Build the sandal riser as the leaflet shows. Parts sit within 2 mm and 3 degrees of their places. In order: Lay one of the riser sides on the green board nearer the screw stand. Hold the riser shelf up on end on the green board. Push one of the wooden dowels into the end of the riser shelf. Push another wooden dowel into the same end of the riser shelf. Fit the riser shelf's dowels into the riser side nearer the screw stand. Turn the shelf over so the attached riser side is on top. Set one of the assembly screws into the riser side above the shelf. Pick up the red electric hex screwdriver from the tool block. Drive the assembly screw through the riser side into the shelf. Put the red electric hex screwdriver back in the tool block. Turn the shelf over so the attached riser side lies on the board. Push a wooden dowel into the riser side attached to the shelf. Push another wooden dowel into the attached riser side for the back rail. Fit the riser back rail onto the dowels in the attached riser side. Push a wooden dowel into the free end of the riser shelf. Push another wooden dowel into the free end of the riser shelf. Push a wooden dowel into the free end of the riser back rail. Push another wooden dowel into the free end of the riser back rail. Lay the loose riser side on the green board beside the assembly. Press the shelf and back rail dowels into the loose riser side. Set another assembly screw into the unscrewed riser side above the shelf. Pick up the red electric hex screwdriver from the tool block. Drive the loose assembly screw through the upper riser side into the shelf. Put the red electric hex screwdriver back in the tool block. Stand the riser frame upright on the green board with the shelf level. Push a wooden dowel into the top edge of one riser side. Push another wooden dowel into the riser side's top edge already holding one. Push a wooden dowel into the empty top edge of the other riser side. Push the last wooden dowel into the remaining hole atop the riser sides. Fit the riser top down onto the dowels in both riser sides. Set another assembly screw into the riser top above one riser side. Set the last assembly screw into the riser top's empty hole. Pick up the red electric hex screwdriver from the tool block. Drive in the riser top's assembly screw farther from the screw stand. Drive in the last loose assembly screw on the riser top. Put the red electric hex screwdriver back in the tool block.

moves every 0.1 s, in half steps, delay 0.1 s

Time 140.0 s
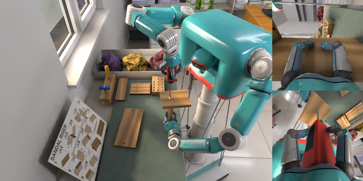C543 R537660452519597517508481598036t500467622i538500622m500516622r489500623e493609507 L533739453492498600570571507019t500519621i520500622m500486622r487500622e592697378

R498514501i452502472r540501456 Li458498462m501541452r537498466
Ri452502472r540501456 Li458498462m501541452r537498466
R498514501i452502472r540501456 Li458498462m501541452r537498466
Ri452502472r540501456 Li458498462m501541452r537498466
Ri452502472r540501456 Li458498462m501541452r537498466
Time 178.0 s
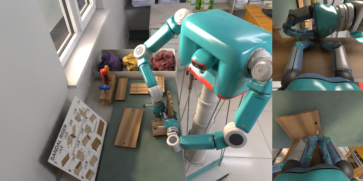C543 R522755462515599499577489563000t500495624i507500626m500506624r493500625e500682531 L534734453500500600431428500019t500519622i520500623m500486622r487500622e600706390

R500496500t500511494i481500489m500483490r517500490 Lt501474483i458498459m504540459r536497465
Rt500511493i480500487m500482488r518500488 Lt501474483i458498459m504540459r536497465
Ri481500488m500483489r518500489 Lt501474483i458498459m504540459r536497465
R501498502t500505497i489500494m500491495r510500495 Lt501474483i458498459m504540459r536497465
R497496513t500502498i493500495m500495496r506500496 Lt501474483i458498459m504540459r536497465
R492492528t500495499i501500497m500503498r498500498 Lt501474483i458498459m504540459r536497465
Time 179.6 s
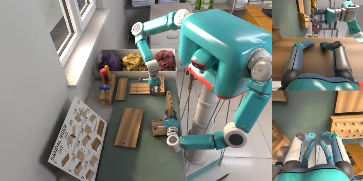C543 R519743512509600502578492562018t500484623i516500624m500516623r484500623e498665575 L534734453500500600431428500019t500519622i520500623m500486622r487500622e600706390

R524512571497498513500 Lt501474483i458498459m504540460r536497465
R517512546499498508500 Lt501474483i458498459m504540460r536497465
R511508522499500506500 Lt501474484i458498459m504540460r536497466
R504502507 Lt501474484i458498459m504540460r536497466
Lt501474483i458498459m504540460r536497465
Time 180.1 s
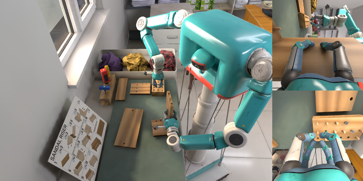C543 R523746526500600500578500563018t500485623i516500624m500516623r485500623e506662589 L534734453500500600431428500019t500519622i520500623m500486622r487500622e600706390

Lt501474483i458498459m504540460r536497465
Lt501474483i458498459m504540460r536497465
Lt501474483i458498459m504540460r536497465
R500502500 Lt501474483i458498459m504540460r536497465
R500508500 Lt501474483i458498459m504540460r536497465
R501518502 Lt501474483i458498459m504540460r536497465
R501528502 Lt501474483i458498459m504540460r536497465
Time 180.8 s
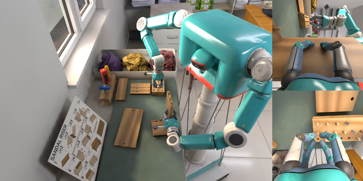C543 R523747526500600500578500563018t500485623i516500624m500516623r485500623e506663589 L534734453500500600431428500019t500519622i520500623m500486622r487500622e600706390

R501530502 Lt501474484i458498459m504540461r536497466
R500528500e498514488 Lt501474484i458498459m504540461r536497466
R500522500e497510490 Lt501474484i458498459m504540461r536497466
R500512500e501508494 Lt501474484i458498459m505540461r536497466
R501506502502500499500e503506497 Lt501474484i458498459m505540461r536497466
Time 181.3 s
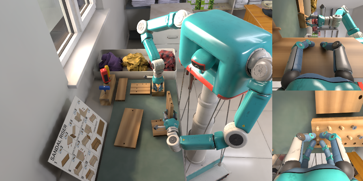C543 R523755526500600500578500562018t500485623i516500624m500516623r485500623e507667587 L534734453500500600431428500019t500519622i520500623m500486622r487500622e600706389

Lt501474484i458498459m505540461r536497466
Lt501474484i458498459m505540461r536497466
Lt501474484i458498459m505540461r536497466
Lt501474484i458498459m505540461r536497466
Rt500505500i494500500m500496500r505500500 Lt501474484i458498459m505540461r536497466
Lt501474484i458498459m505540461r536497466
Ri494500499m500496500r506500499 Lt501474484i458498459m505540461r536497466
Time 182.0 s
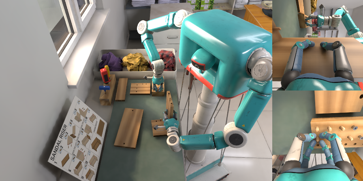C543 R523756526500600500578499562015t500487623i514500624m500515623r486500624e507667587 L534734453500500600431428500019t500519622i520500623m500486622r487500622e600706390

Rt500505500i493500499m500495500r506500499 Lt501474484i458498459m505540461r536497466
Rt500505500i494500500m500495500r505500500 Lt501474484i458498459m505540461r536497466
Ri499500500m500495500r500500501 Lt501474484i458498459m505540461r536497466
Rt500499500r500500499 Lt501474484i458498459m505540461r536497466
Rt500504497i493500496m500495497r507500496 Lt501474484i458498459m505540461r536497466
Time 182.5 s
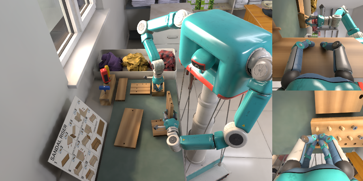C543 R523755526500600500578499562005t500491624i509500624m500510624r490500624e507667587 L534734453500500600431428500019t500519622i520500623m500486622r487500622e600706390

Rt500508495i487500493m500490494r512500493 Lt501474484i458498459m505540461r536497466
Rt500511494i484500491m500487492r515500492 Lt501474483i458498459m505540461r536497466
Lt501474483i458498459m505540461r536497466
Rt500509495i486500492 Lt501474483i458498459m505540461r536497466
Lt501474484i458498459m505540461r536497466
Lt501474484i458498459m505540461r536497466
Lt501474483i458498459m505540461r536497466
R500494500 Lt501474483i458498459m505540461r536497466
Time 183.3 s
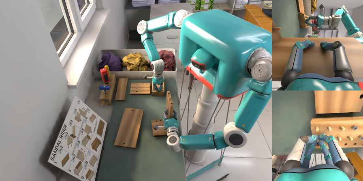C543 R523756526500600500578499562003t500492623i508500623m500509623r491500623e507667587 L534734453500500600431428500019t500519622i520500623m500486622r487500622e600706390

R500488500 Lt501474483i458498459m505540461r536497466
R500476497 Lt501474483i458498459m505540461r536497466
R499460493 Lt501474483i458498458m505540461r536497465
R494450479500500497500 Lt501474483i458498458m505540461r536497465
R483448454503502495500 Lt501474483i458498458m505540461r536497465
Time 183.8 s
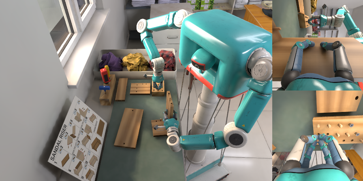C543 R523749524501600500578499562003t500492623i508500623m500509623r491500623e506665587 L534734453500500600431428500019t500519622i520500623m500486622r487500622e600706390

R475452425506502492500 Lt501474483i458498458m505540461r536497466
R469460402507502489500e450510407 Lt501474483i458498458m505540461r536497466
R469470386507504489500e453516391 Lt501474483i458498458m505540461r536497466
R472484378505504491500e463522383 Lt501474483i458498458m505540461r536497465
R481496376 Lt501474483i458498458m505540461r536497465
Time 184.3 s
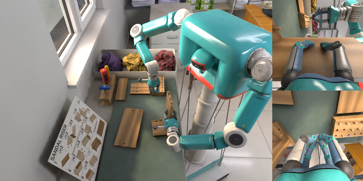C543 R516739501509599506579490560003t500492623i507500623m500509623r491500623e495666569 L534734453500500600431428500019t500519622i520500623m500486622r487500622e600706390

R488510378500500500500 Lt501474483i458498458m505540461r536497465
R496526382497498505500 Lt501474483i458498458m505540461r536497466
R504542391493496511500 Lt501474483i458498458m505540461r536497466
R509550407490496513500 Lt501474483i458498458m505540461r536497466
R512556433492496512500 Lt501474483i458498458m505540461r536497466
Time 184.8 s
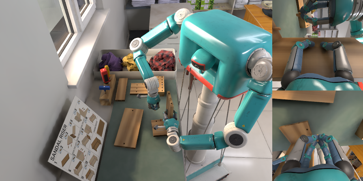C543 R514746469506600504578493562003t500492623i507500623m500509623r491500623e494674538 L534734453500500600431428500019t500519622i520500623m500486622r487500622e601706390

R511552460495498509500 Lt501474483i458498458m505540461r536497466
R507536484 Lt501474484i458498459m505540462r536497466
R502520496497500503500 Lt501474484i458498459m505540462r536497466
Lt501474483i458498458m505540462r536497466
Lt501474483i458498458m505540462r536497466
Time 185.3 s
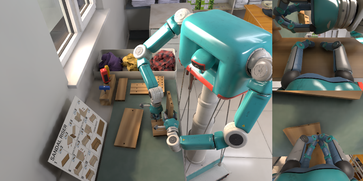C543 R515757461500600500578500563003t500492623i507500623m500509623r491500623e500681529 L534734453500500600431428500019t500519622i520500623m500486622r487500622e601706390

Lt501474483i458498458m505540462r536497466
R501498502 Lt501474483i458498458m505540462r536497466
Lt501474483i458498458m505540462r536497466
R503500500 Lt501474483i458498458m505540462r536497466
R503504500 Lt501474483i458498458m505540462r536497466
R501508502 Lt501474483i458498458m505540462r536497466
R501510502i486499492m499487492r514499492 Lt501474483i458498458m505540462r536497466
R501512502 Lt501474483i458498458m505540462r536497466
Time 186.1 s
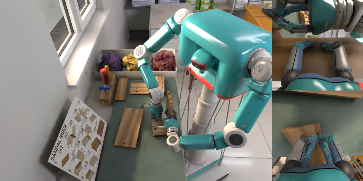C543 R516758461500600500578500563003t500492623i507500623m500509623r491500623e500682529 L534734453500500600431428500019t500519622i520500623m500486622r487500622e600706390

R501510502 Lt501474483i458498458m505540462r536497466
R501506502 Lt501474483i458498458m505540462r536497466
R503504500 Lt501474483i458498458m505540462r536497466
Lt501474483i458498458m505540462r536497466
Lt501474483i458498458m505540462r536497466
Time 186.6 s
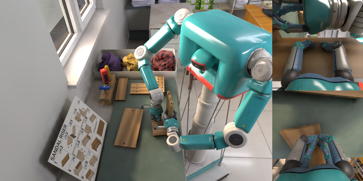C543 R515760461500600500578500563003t500492623i508500623m500508623r492500623e501682528 L534734453500500600431428500019t500519622i520500623m500486622r487500622e600706390

R503502503 Lt501474483i458498458m505540462r536497466
Ri486499492r514499492 Lt501474483i458498458m505540462r536497466
Rt500505498i492499496m500492496r508499496 Lt501474483i458498458m505540462r536497466
R503500500t500501499i498500499m500499499r502500499 Lt501474483i458498458m505540462r536497466
R503498500t500499500i501500500m500501500r499500500 Lt501474483i458498458m505540462r536497466
R503492500t500498500i502500500m500503500r497500500 Lt501474483i458498458m505540462r536497466
R501486502t500497500i503500500m500503500r496500500 Lt501474483i458498458m505540462r536497466
R500480500m500503500 Lt501474483i458498458m505539462r536497466
R500478500m500501500r498500500 Lt501474483i458498458m505539462r536497466
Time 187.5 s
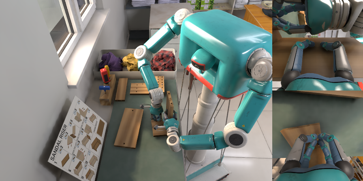C543 R516759461500600500578500563009t500489623i511500624m500511623r488500623e501682529 L534734453500500600431428500019t500519622i520500623m500486622r487500622e600706390

R500482500t500499500i502500500m500501500 Lt501474483i458498458m505539462r536497466
R500488500t500499500 Lt501474483i458498458m505539462r536497466
Lt501474483i458498458m505539462r536497466
Rt500499500 Lt501474483i458498458m505539462r536497466
Lt501474483i458498458m505539462r536497466
Lt501474483i458498458m505539462r536497466
Rt500505500i494500499m500496500r505500500 Lt501474483i458498458m505539462r536497466
Lt501474483i458498458m505539462r536497466
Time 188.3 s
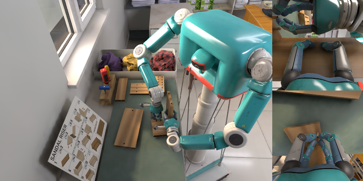C543 R515756461500600500578500563012t500487623i513500624m500513623r487500623e500681529 L534734453500500600431428500019t500519622i520500623m500486622r487500622e600706390

Rt500505500r505500500 Lt501474483i458498458m505539462r536497466
Rt500505500i495500500m500495500r505500500 Lt501474483i458498458m505539462r536497466
Rt500505500i495500500r505500500 Lt501474483i458498458m505539463r536497466
Rt500505500i495500500m500495500r506500500 Lt501474483i458498458m505539463r536497466
Rt500503498i497500498m500496499r503500498 Lt501474483i458498458m505539463r536497466
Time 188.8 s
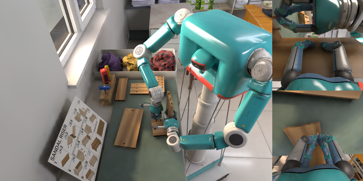C543 R515756461500600500578500563003t500492624i508500624m500509624r492500624e500681529 L534734453500500600431428500019t500519622i520500623m500486622r487500622e600706390

R501500502t500507496i491500495m500492496r509500495 Lt501474483i458498458m505539463r536497466
R501506502t500508496i490500495m500492496r509500495 Lt501474483i458498458m505539463r536497466
R503518503i491500496m500492496r509500496 Lt501474483i458498458m505539463r536497466
R504526505t500507497 Lt501474483i458498458m505539463r536497466
R504530507t500509496i488500494m500489495r512500494 Lt501474483i458498458m505539463r536497466
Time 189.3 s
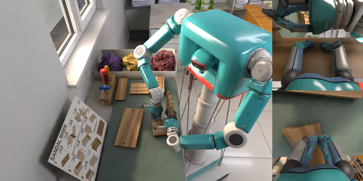C543 R515758461500600500578500563000t500494624i506500624m500507624r493500624e500681529 L534734453500500600431428500019t500519622i520500623m500486622r487500622e600706390

R503530510m500491495 Lt501474483i458498458m505539463r536497466
R503520510m500491495 Lt501474483i458498458m505539463r536497466
R504510507 Lt501474483i458498458m505539463r536497466
R502494506 Lt501474483i458498458m505539463r536497466
R503478503 Lt501474483i458498458m505539463r536497466
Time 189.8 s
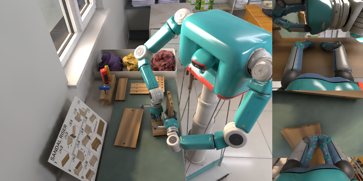C543 R515759461500600499578501563000t500495624i506500624m500505623r494500624e501682529 L534734453500500600431428500019t500519622i520500623m500486622r487500622e600706390

R502470499502500499500t500508495m500491495 Lt501474483i458498458m505539463r536497466
R499470496t500509495i488500493m500490495r512500494 Lt502474483i458498458m505539463r536497466
Rt500510494i486500492m500488493r514500492 Lt502474483i458498458m506539463r536497466
Rt500512493i484500490m500486492r516500490 Lt502474483i458498458m506539463r536497466
Rt500513492i483500489m500485491r517500489 Lt502474483i458498458m506539463r536497466
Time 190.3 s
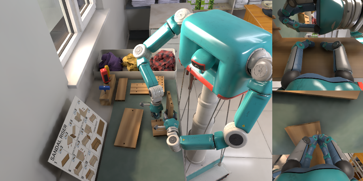C543 R516754461500600500578500563000t500494624i506500624m500506623r494500624e499680529 L534734453500500600431428500019t500519622i520500623m500486622r487500622e600706390

Rt500514492i481500488m500483490r519500488 Lt502474483i458498458m506539463r536497466
Rt500512493i489500494m500485491r510500494 Lt502474483i458498458m506539463r536497466
Rt500495501i505500502m500501500r495500502 Lt502474483i458498457m506539463r536497466
Rt500470506i544500506m500531507r457500506 Lt502474483i458498457m506539463r536497466
Rt500447504i574500495m500555504r427500495 Lt502474483i458498457m506539463r536497466
Rt500444498i575500487m500560499r425500487 Lt502474483i458498457m506539463r536497466
Rt500464495i553500481m500544494 Lt502474483i458498457m506539463r536497466
Rt500479494i527500484m500525493r474500486 Lt502474483i458498457m506539463r536497466
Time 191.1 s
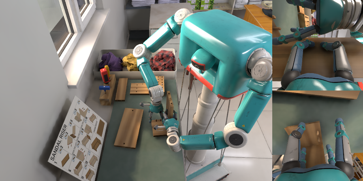C543 R516754461500600500578500563101t500442628i575500623m500556629r426500623e499680529 L534734453500500600431428500019t500519622i520500623m500486622r487500622e600706390

Rt500490496m500511496r488500492 Lt502474483i458498457m506539463r536497466
Lt502474483i458498457m506539463r536497466
R504492499t500506499i507500494m500495499r490500492 Lt502474483i458498457m506539463r536497466
R504484499t500512500m500489500 Lt502474483i458498457m506539463r536497466
R500470500500496500500t500513500m500489500 Lt502474483i458498457m506539463r536497466
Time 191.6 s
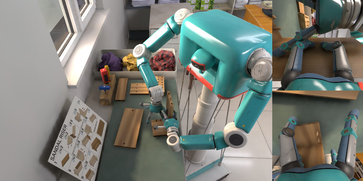C543 R515754462500600501578499562124t500432624i591500613m500569624r410500614e499680529 L534734453500500600431428500019t500519622i519500623m500486622r487500622e601706389

R493452501497490500500t500509499m500489499 Lt502474483i458498457m506539463r536497466
R483442504496478498500t500506499m500490499 L501504502t502474483i458498457m506539463r536497466
R468438511495460497500t500504500m500490500 Lt502474483i458498457m506539463r536497466
R454442520495448497500t500505500m500495500 Lt502474483i458498457m506539463r536497466
R442450527496440498500t500506500m500496500 Lt502474483i458498457m506539463r536497466
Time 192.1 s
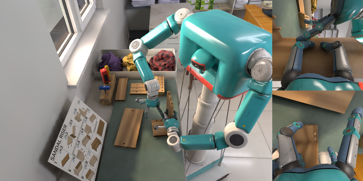C543 R509743464500600500564500577094t500445623i594500611m500553623r414500616e494673532 L534734453500501600431428500019t500519622i519500623m500486622r487500622e601706389

R437460531496436498500t500503501i502500499m500487500r494500495 Lt502474483i458498457m506539463r536497466
R437472533496436498500t500497500i502500498m500498500r498500498 Lt502474483i458498457m506539463r536497466
R440480534497436500500t500501500m500498500r499500499 Lt502474483i458498457m506539463r536497466
R441486535498438501500m500505500 Lt502474483i458498457m506539463r536497466
R445492537498438501500 Lt502474483i458498457m506539464r536497466
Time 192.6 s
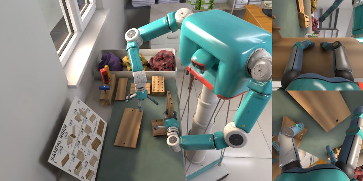C543 R493735472501600498511502599085t500448623i595500609m500547623r404500609e487660542 L534734453500500600431428500019t500519622i520500622m500486622r487500622e601706389

R448498537498436501500 Lt502474483i458498457m506539464r536497466
R449504536498436501500 Lt502474483i458498457m506539464r536497466
R451508538498438501500 Lt502474483i458498457m506539464r536497466
R453512541498436501500 Lt502474483i458498457m506539464r536497466
R455518542500436503500 Lt502474483i458498457m506539464r536497466
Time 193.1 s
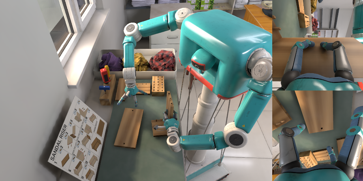C543 R478736482501600497455503589086t500450623i596500609m500550623r404500609e486654550 L534734453500500600431428500019t500519622i520500622m500486622r487500622e601706389

R454522545501438502500 Lt502474483i458498457m506539464r536497466
R457524545501438502500 Lt502474483i458498457m506539464r536497466
R457526548501436502500 Lt502474483i458498457m506539464r536497466
R458528550501436502500 Lt502474483i458498457m506539464r536497466
R458528550501438502500 Lt502474483i458498457m506539464r536497466
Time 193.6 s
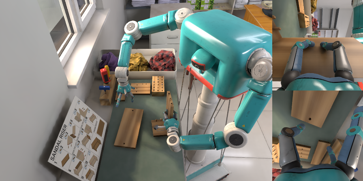C543 R466743494501600498413501549086t500450623i596500609m500550623r404500609e487654555 L534734453500500600431428500019t500519622i520500622m500486622r487500622e601706389

R461530550501440502500 Lt502474483i458498457m506539464r536497466
R466526543501448502500 Lt502474483i458498457m506539464r536497466
R475518533501464502500 Lt502474483i458498457m506539464r536497466
R486510521501478502500 Lt502474483i458498457m506539464r536497466
R495502509500490500500 Lt502474483i458498457m506539464r536497466
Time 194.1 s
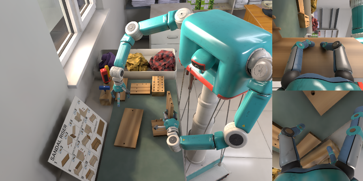C543 R457750505500600500400500507086t500450623i596500609m500550623r404500609e488656558 L534734453500500600431428500019t500519622i520500622m500486622r487500622e601706389

Lt502474483i458498457m506539464r536497466
R502498499500500500500 Lt502474483i458498457m506539464r536497466
R500498500 Lt502474483i458498457m506539464r536497466
R501498504 Lt502474483i458498457m506539464r536497466
R501500514 Lt502474483i458498457m506539464r536497466
R501502530 Lt502474483i458498457m506539464r536497466
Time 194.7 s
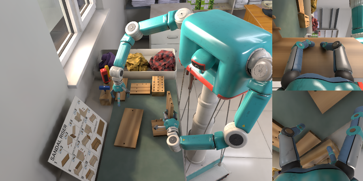C543 R457750506500600500400500505086t500450623i596500609m500550623r404500609e488656558 L534734453500500600431428500019t500519622i520500622m500486622r487500622e601706389

R502506553 Lt502474483i458498457m506539464r536497466
R501508571 Lt502474483i458498457m506539464r536497466
R503512583 Lt502474483i458498457m506539464r536497466
R503512586 Lt502474483i458498457m506539464r536497466
R502512588 Lt502474483i458498457m506539464r536497466
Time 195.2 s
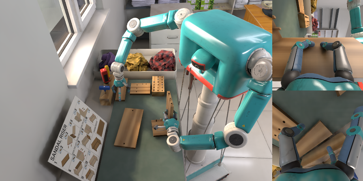C543 R457753523500600500400500505086t500450623i596500609m500550623r404500609e491655568 L534734453500500600431428500019t500519622i520500622m500486622r487500622e601706389

R502512584500502500500 Lt502474483i458498457m506539464r536497466
R501514574 Lt502474483i458498457m506539464r536497466
R500518560 Lt502474483i458498457m506539464r536497466
R498524538 Lt502474483i458498457m506539464r536497466
R496522521 Lt502474483i458498457m506539464r536497466
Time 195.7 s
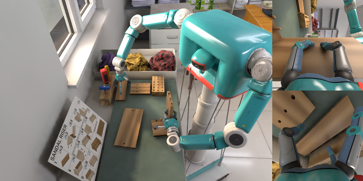C543 R457758542500600500400500506086t500450623i596500609m500550623r404500609e496654579 L534734453500500600431428500019t500519622i520500622m500486622r487500622e601706389

R498518507 Lt502474483i458498457m506539464r536497466
R498510501 Lt502474483i458498457m506539464r536497466
R500504500 Lt502474483i458498457m506539465r536497467
Lt502474483i458498457m506539465r536497467
Lt502474483i458498457m506539465r536497467
